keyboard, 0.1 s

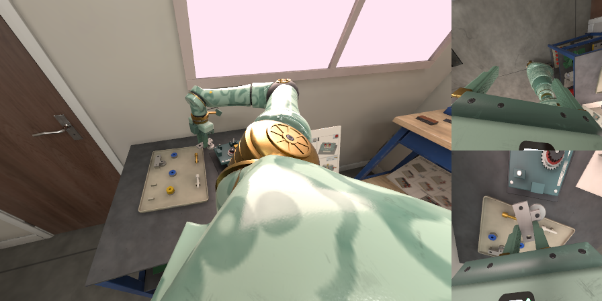R -104 441 534, -1 100 0, 70 1 -71, 26. L -494 168 -293, 0 100 0, 27 0 96, 110. Base. Head -74 42. Camera 592, 0 67 74, 100 0 0

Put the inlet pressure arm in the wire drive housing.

R> d18 w15 e5 x25
